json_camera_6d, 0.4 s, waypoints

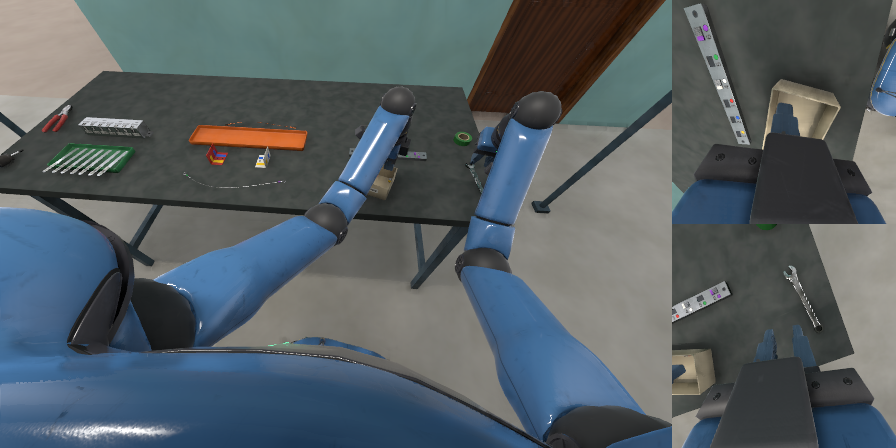R 410 -182 684, 13 13 98, 95 25 -16, 26. L 165 -182 754, 11 39 91, -38 87 -33, 0. Camera 616, 0 -54 -84
{"right": {"position": [0.410, -0.182, 0.684], "rotation": [0.272, -0.958, 0.094, 0.953, 0.255, -0.165], "gripper": 0.026}, "left": {"position": [0.165, -0.182, 0.754], "rotation": [0.920, 0.308, -0.241, -0.376, 0.868, -0.326], "gripper": 0.000}}

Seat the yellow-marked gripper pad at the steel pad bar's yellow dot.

{"right": {"position": [0.410, -0.182, 0.684], "rotation": [0.272, -0.958, 0.094, 0.953, 0.255, -0.165], "gripper": 0.026}, "left": {"position": [0.166, -0.178, 0.760], "rotation": [0.917, 0.317, -0.242, -0.386, 0.856, -0.343], "gripper": 0.000}}
